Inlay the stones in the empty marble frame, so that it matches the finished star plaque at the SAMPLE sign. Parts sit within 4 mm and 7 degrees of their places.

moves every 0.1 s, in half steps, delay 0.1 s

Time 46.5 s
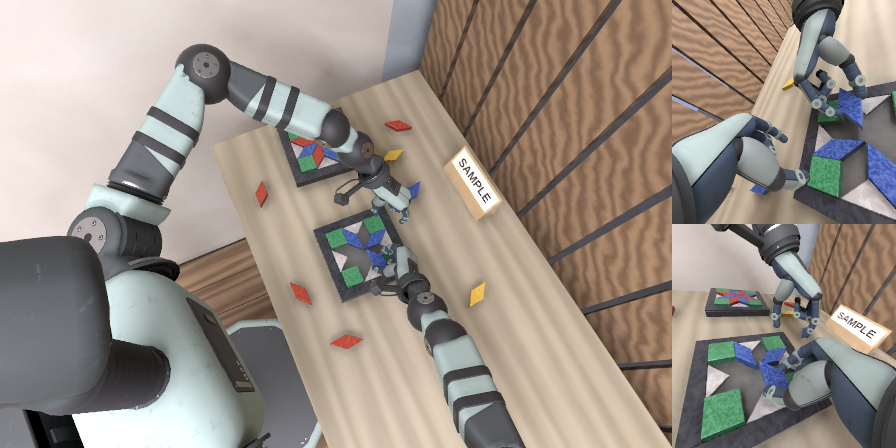C569 R523716316445580524541501591014t513521604i513556605m506538553r492536547e549638222 L531711342496599487406501533030t512490604i513431605m506463561r492466554e447631366

L561500582476488509500
R499498496 L554500574477488507500
L546500564481490505500
L530506546486494503500
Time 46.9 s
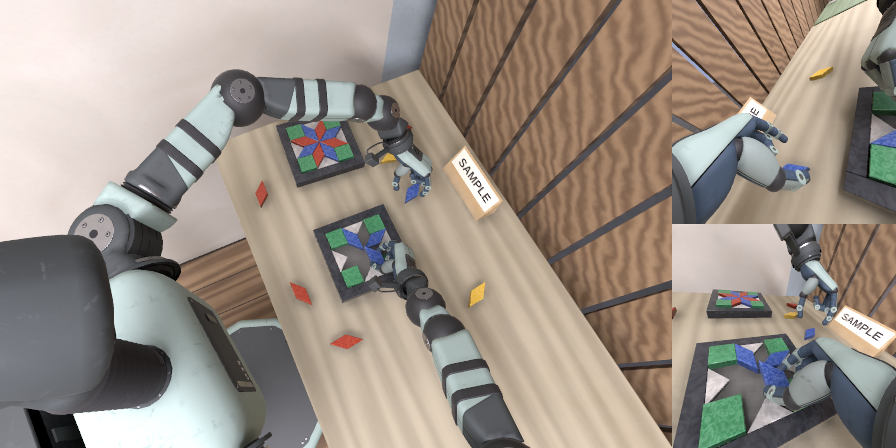C569 R523716317445580524540500592014t513521604i513556605m506538553r492536547e549639224 L543712357492595469403500525030t512491604i513431605m506464562r492466555e458639361

L516516526492496501500
L504532511
L499542503
L497540499
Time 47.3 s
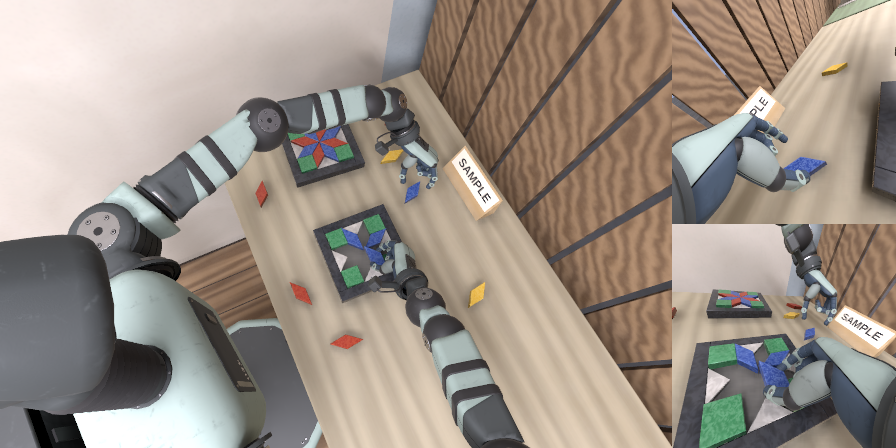C569 R522716317445580524540500592014t513521604i513556605m506538553r492536547e549639224 L547717363491593464403500523030t512491604i513431605m506464562r492466555e467648355

L497526497
L497512497
hold
hold
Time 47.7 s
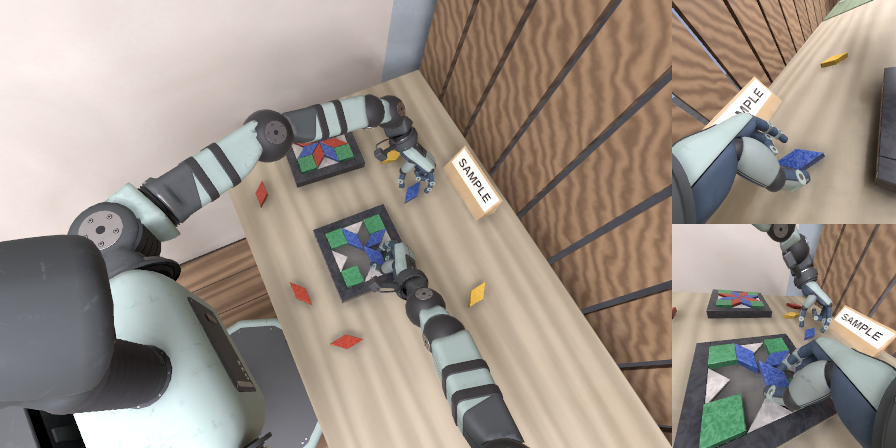C569 R523716317445580524540500592014t513521604i513556605m506538553r492536547e549639224 L547722363491593464403500523030t512491604i513431605m506464562r492466555e468654353

hold
hold
hold
R499498496 L493496494
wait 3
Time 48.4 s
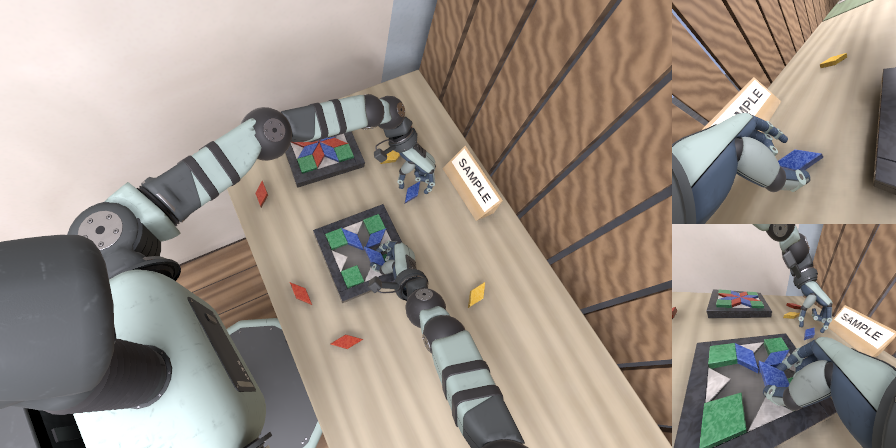C569 R523716317445580524540500592014t513521604i513556605m506538553r492536547e549639224 L547721362491593464403500523030t512491604i513431605m506464562r492466555e468653353

hold
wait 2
R499504498499500498500 L495508498t500496500i500503500
R499508498 L495516498501500502500t500493500i500507500
R499514498 L495518498t500490500i500510500
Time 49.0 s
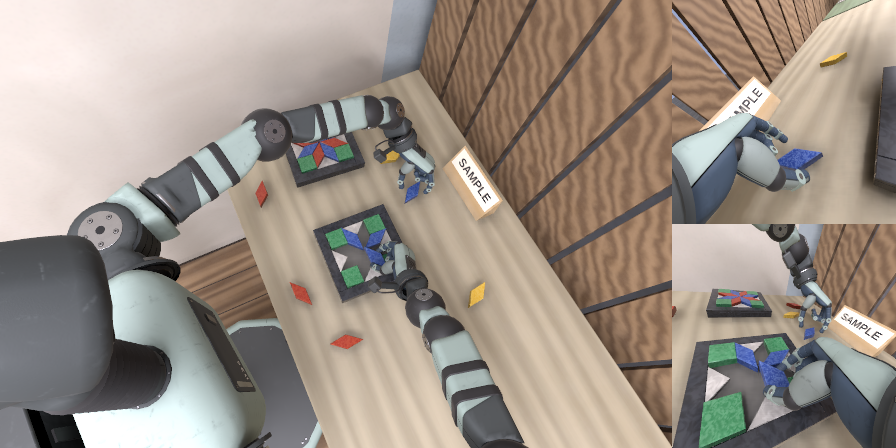C569 R523717316445580524540500592014t513521604i513556605m506538553r492536547e549639224 L547723363491593464403500523028t513489604i513432606m506464562r492466555e468653353

R499516498 L496514495t500489500i500511500
R499514498 Lt500498500i500503500
R499506498 Lt501494499i501507499m500500499r500500499
R499502496 Lt501490498i502511497m500500497r500500497
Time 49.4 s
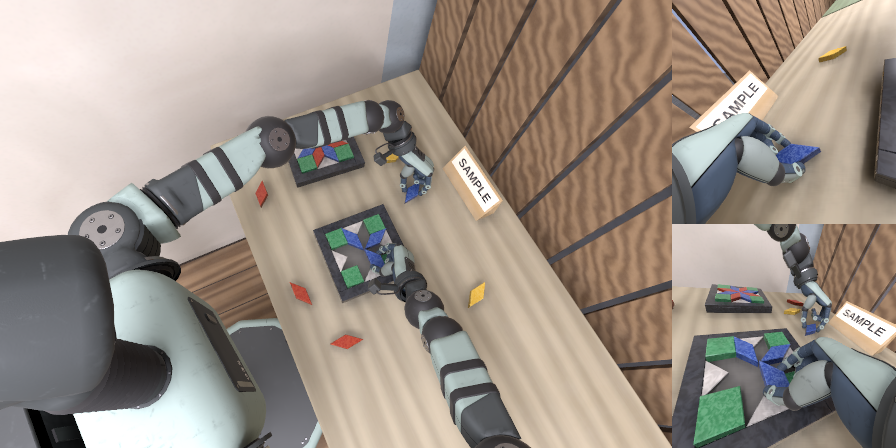C569 R523720316445580524540500592014t513521604i513556605m506538553r492536547e549641225 L547725363490593464403499523015t513481605i513441606m506464562r492466555e469656351

Rt502511497r500501500 L495498498t501488498i502512497
Lt501489497i501511497m500500497
Lt501489497m500500497r500500498
R499498498 Lr500500498
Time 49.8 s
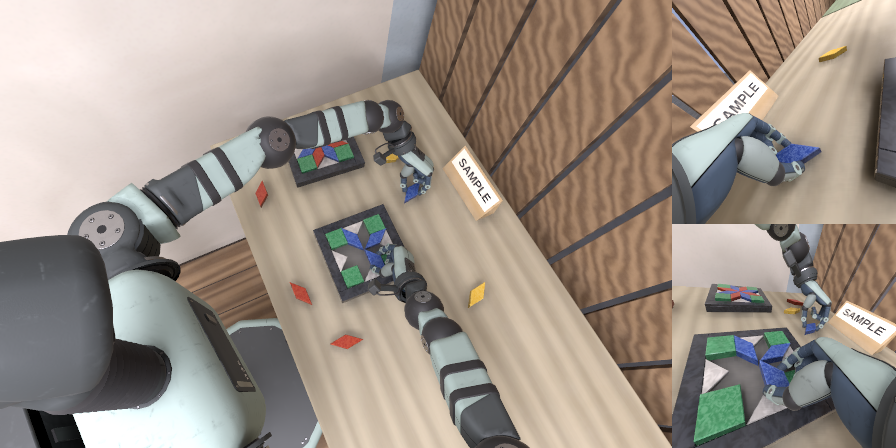C569 R523720316445580524540500592013t514521604i513557605m506538553r492536547e549641225 L547725363491593464403499523012t513479604i513443605m506464559r492466552e469657351

Lm500500497r500500498
hold
Lm500500497r500500498
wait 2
Rt500505499i500495499 Lm500499499r500499498
R497500499t500499500i500499500
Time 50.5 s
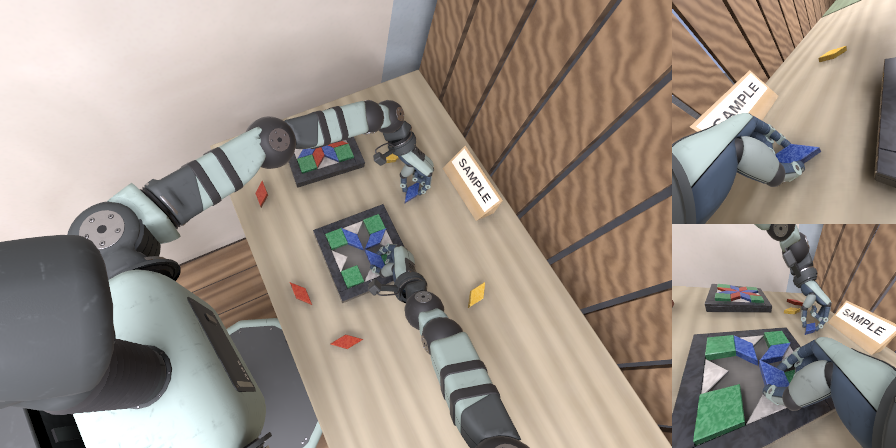C569 R523720316445580524540500592013t514521604i513557605m506538553r492537547e549641225 L547725363491593464403499523012t513479604i513443605m506464554r492466549e469657351

Ri500501500
hold
Rt500499500i500501500 Lm500499500r500499499
Ri500501500
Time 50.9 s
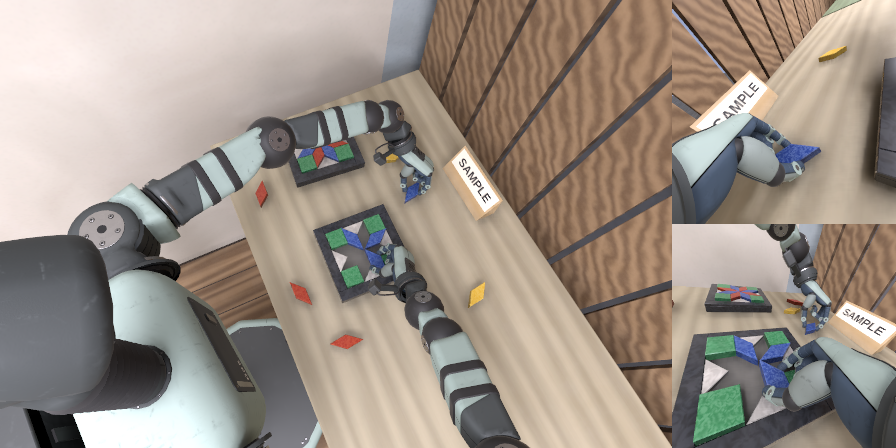C569 R523720316445580524540500592016t514520604i513558605m506538553r492537547e549641225 L547725363491593464403499523013t513479604i513443605m506463553r492465547e469657351

Rt500494500i500505500
Rt499489500i500509500m500499504r500499504
Rt499486500i500509500m500500505r500497505
Rt498488499m500500505r500498506
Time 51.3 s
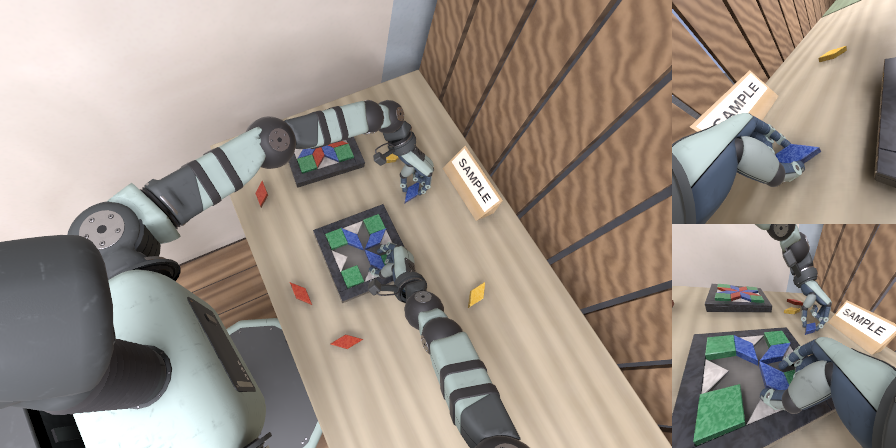C569 R523720316445580524540500592025t514513604i513565605m506537555r492536549e549641225 L547725363491593464403499523013t513479604i513443605m506462553r492464547e469657351

Rt498491499m500500505r500499504
Rr500500503
R499500498t498498500m500499503r500500502
Rt499500500
Rt499502501 L493488494
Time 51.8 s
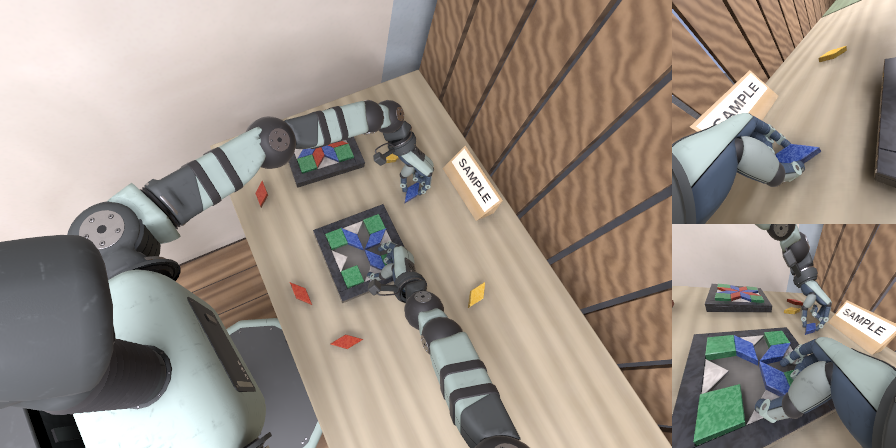C569 R523720316445580524540500592037t513503604i513569605m506537561r492534555e549641225 L547725363491593464403499523013t513479604i513443605m506462553r492464547e469657351

R499498498t498503501 L489474489
R496488495t498504501 L479456478
R494472489499496498500t498504500 L465440460500504500500
R491462482500488500500t500503500 L453438443500508500500
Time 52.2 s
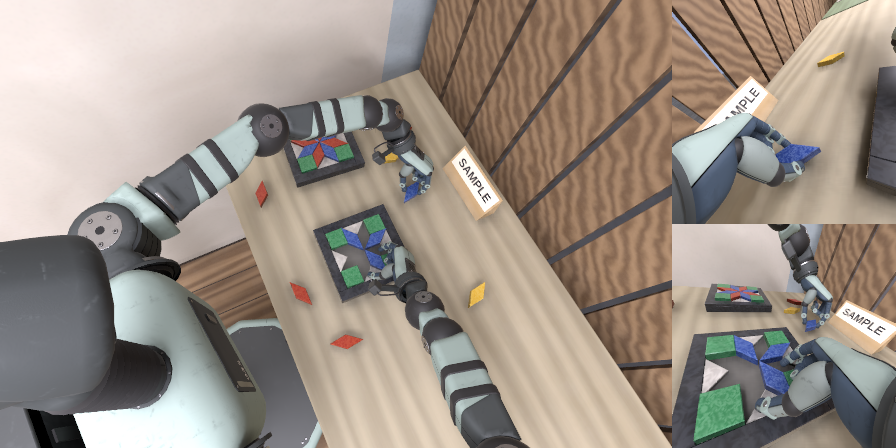C569 R523720316445580524540501592034t512506605i513569605m506536562r492534555e549640224 L545721361491593464403499523013t513479604i513443605m506462553r492464546e465650356

R484474470500480500500t501502500 L440456426500510500500
R481490456500472500500 L431478415500510500500
R480498448500466500500 L428492412500510500500e442484528
R479500444500464500500 L430496411498510501500
